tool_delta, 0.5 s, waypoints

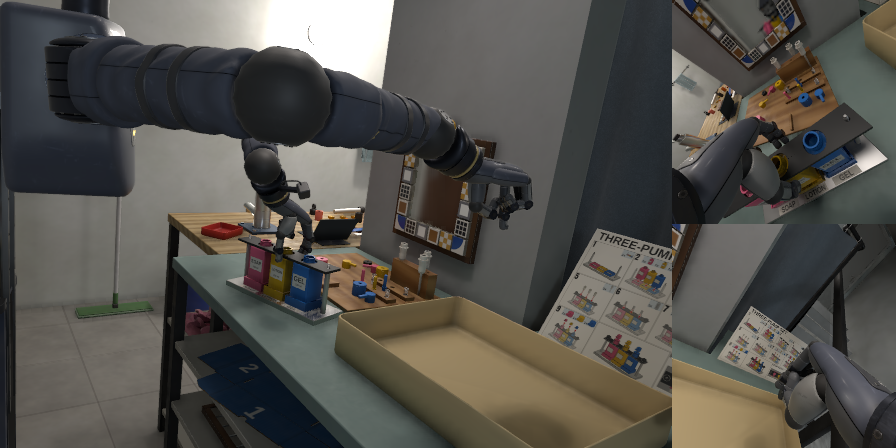R 296 161 864, 40 90 17, 84 -43 33, 0, tips 21 44 80, 18 47 124, 6 44 75, -10 40 66, -22 39 60. L -57 343 1158, -3 100 2, -64 -1 -77, 57, tips 14 -11 124, 24 -83 125, 7 -83 125, -10 -41 59, -21 -39 54. Base. Camera 456, 3 22 97, 99 -12 0

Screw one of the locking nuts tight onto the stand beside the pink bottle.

R500500500t500500500i500501501m500500500r500500500l500499500 L499500479500501500501t501501500i500500500m500500500r500501506l500500504 B500500500
